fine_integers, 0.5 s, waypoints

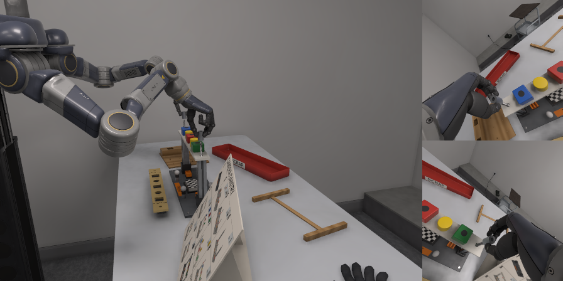R 563 -80 1044, 0 -1 -100, 100 3 0, 12, tips 16 31 124, 24 60 125, 7 56 125, -10 42 57, -21 41 52. L 554 273 1044, 1 0 -100, -100 -4 -1, 13, tips 16 -31 125, 24 -59 126, 7 -58 126, -10 -42 57, -22 -42 52. Base. Camera 372 -1140 1340, 20 94 -29, 98 -21 -2
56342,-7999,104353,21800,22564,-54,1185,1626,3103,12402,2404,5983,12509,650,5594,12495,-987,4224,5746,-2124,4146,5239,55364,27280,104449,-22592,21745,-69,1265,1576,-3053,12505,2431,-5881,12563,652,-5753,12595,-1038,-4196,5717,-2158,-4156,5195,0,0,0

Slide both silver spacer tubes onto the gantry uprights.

56279,-7998,103132,21792,22556,-43,0,1426,3903,12203,2353,5720,12429,618,5126,12271,-998,4259,5786,-2087,4159,5252,55270,27351,103246,-22584,21798,-13,0,1674,-3960,12203,2346,-5460,12437,625,-5344,12431,-969,-4133,5751,-2113,-4158,5182,-19,-3,3
